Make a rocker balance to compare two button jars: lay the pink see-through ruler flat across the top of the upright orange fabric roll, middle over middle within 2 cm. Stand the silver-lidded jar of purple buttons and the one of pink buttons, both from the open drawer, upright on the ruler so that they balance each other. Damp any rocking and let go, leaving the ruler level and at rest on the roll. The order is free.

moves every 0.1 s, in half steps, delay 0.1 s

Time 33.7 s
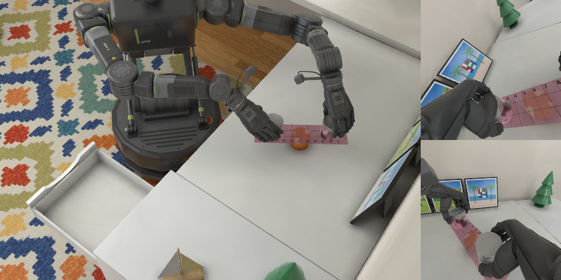C554 R548825501558578523544494410070t515504625i521589626m503588626r488586622l472589609e430794523 L595825499509600502474500597069t515496625i521411626m504412626r487415622l472413610e584807593

Rt500497500r500505500l500504499 Ll500495498
Lt500501500
R496498501t500498500i500503500m501503500r500504500l500505498 L498498502t500503500i500496500m500497500r500496500l499494498
R488474498t500496500i500505500m501505500r500505500l500504498 L499472504t500504500i500495500m500495500r500495500l499494497
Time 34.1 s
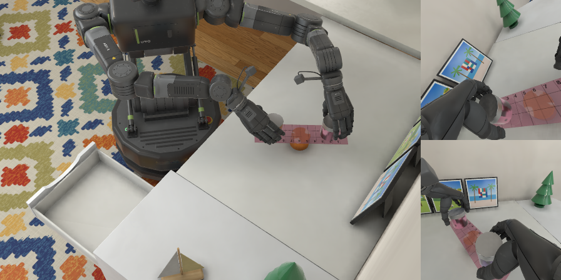C554 R548825501558578523544494410079t515499625i521594626m503594626r487594622l472595607e430794523 L595825499509600502474500597080t515501625i521407626m504406626r487406622l473407608e584807593

R479446494 L499440506
R457426490 L497412518
R437426489e446442484 L496402532
R417440486e426444481 L498406548
